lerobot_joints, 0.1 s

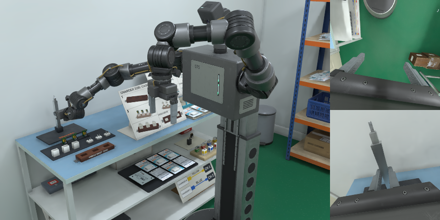R joints 74 49 -112 47 -47 -61 -11, 578 -787 936, 16 -95 -25, -99 -17 0, 19. L joints 137 17 -126 88 -74 45 153, 546 203 1231, 0 0 -100, 0 100 0, 110. Torso joints 774. Base. Camera 1219 1097 1703, -56 -74 -38, -79 61 -2
{"right_j1.pos": 74.4, "right_j2.pos": 48.9, "right_j3.pos": -111.6, "right_j4.pos": 47.0, "right_j5.pos": -46.6, "right_j6.pos": -60.8, "right_j7.pos": -11.0, "right_grip.pos": 17, "left_j1.pos": 137.2, "left_j2.pos": 16.8, "left_j3.pos": -125.9, "left_j4.pos": 87.6, "left_j5.pos": -73.7, "left_j6.pos": 45.4, "left_j7.pos": 152.9, "left_grip.pos": 100, "t1.pos": 773.9, "forward.pos": 0.0, "left.pos": 0.0, "turn_left.pos": 0.0}

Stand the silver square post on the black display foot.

{"right_j1.pos": 73.4, "right_j2.pos": 48.2, "right_j3.pos": -111.9, "right_j4.pos": 45.7, "right_j5.pos": -45.4, "right_j6.pos": -60.5, "right_j7.pos": -11.2, "right_grip.pos": 0, "left_j1.pos": 137.2, "left_j2.pos": 16.7, "left_j3.pos": -125.9, "left_j4.pos": 87.6, "left_j5.pos": -73.7, "left_j6.pos": 45.4, "left_j7.pos": 152.9, "left_grip.pos": 100, "t1.pos": 774.0, "forward.pos": 0.2, "left.pos": 0.0, "turn_left.pos": 0.0}
